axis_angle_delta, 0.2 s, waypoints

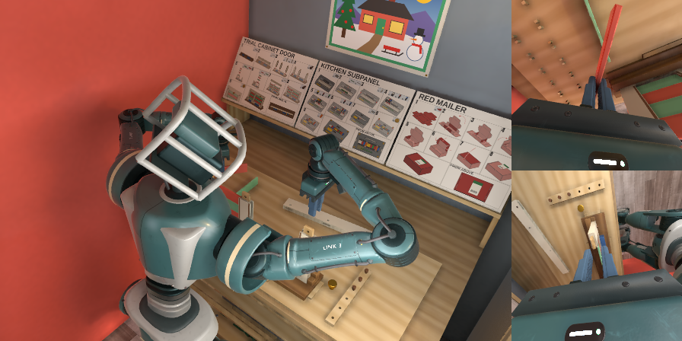R 322 -216 365, 0 -1 -100, -100 0 0, 18. L 452 274 191, 1 0 -100, -59 -81 0, 7. Base. Camera -462 -621 1154, 62 49 -61, 64 -77 3

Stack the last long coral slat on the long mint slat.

right position: 0.0 0.0 0.0
left position: -0.9 -5.1 2.1; rotation: 0.00 0.00 -1.00 8.0; gripper: 0.0
base: 0.0 0.0 0.0
